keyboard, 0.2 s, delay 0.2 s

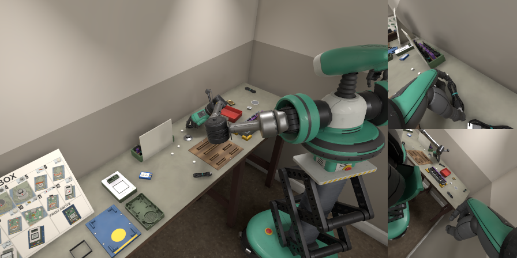R 864 642 1149, 0 100 1, -87 0 49, 3, tips 15 34 124, 16 60 125, 6 43 74, -10 40 66, -22 39 60. L 2 939 1231, -16 93 34, 91 0 42, 59, tips 15 4 125, 15 -96 126, 6 -45 62, -10 -43 56, -22 -42 51. Base. Camera 964, 0 62 78, 100 0 0

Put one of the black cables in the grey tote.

R> x1 L> f6 j1 x15
